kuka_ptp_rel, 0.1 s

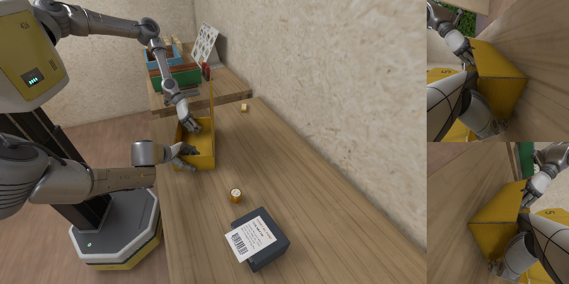R joints 64 52 -111 97 -38 -19 64, 608 -125 30, 65 -5 -76, 2 100 -5, 25, tips 15 30 134, 25 71 134, 6 71 135, -12 71 131. L joints 58 52 -104 97 -30 -17 50, 611 121 30, 66 3 -75, 1 100 5, 28, tips 15 -30 133, 25 -74 135, 6 -74 135, -12 -74 131. Torso joints 822. Base. Camera 718 -643 614, -4 74 -67, 100 0 -6

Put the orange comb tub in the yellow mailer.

R: GRIP(38.3)
L: GRIP(38.0)
